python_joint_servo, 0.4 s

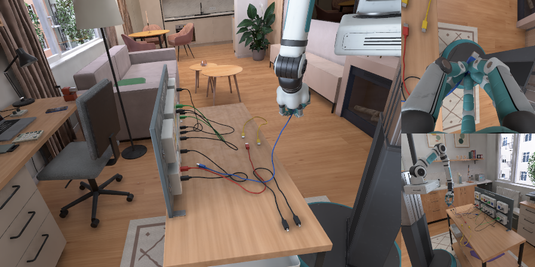R joints -58 48 125 -28 45 -79, 264 170 1029, 0 -62 -79, -96 23 -18, 10, tips 0 -12 145, 12 -4 145, 7 10 145, -8 12 145, -13 -5 146. Torso joints 943. Base. Camera 145 1029 1410, 45 -75 -48, -88 -47 -9
arm.servo_j([-1.008, 0.833, 2.174, -0.488, 0.777, -1.379])
arm.gripper.move(0.010)
arm.move_thumb(0.000, -0.012, 0.145)
arm.move_index(0.012, -0.004, 0.145)
arm.move_middle(0.007, 0.010, 0.145)
arm.move_ring(-0.008, 0.012, 0.145)
arm.move_little(-0.013, -0.005, 0.146)
torso.move(0.943)
base.move(0.000, 0.000, 0.000)

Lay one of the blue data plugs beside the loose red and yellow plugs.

arm.servo_j([-0.869, 0.928, 2.210, -1.017, 0.661, -1.265])
arm.gripper.move(0.006)
arm.move_thumb(0.000, -0.011, 0.145)
arm.move_index(0.010, -0.003, 0.144)
arm.move_middle(0.006, 0.008, 0.144)
arm.move_ring(-0.007, 0.009, 0.144)
arm.move_little(-0.011, -0.003, 0.144)
